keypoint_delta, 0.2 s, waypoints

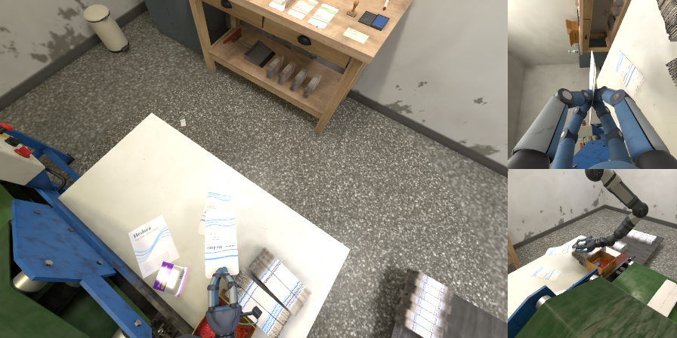R -98 689 -81, -13 18 98, -69 69 -22, 0, tips 0 -7 146, 7 1 146, 0 7 146, -8 -1 144. Base. Camera 1636, 0 93 36, 100 0 0

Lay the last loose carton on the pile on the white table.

R500500500500500501500500501t498525482i466498472m501462466r533501472 B515556444
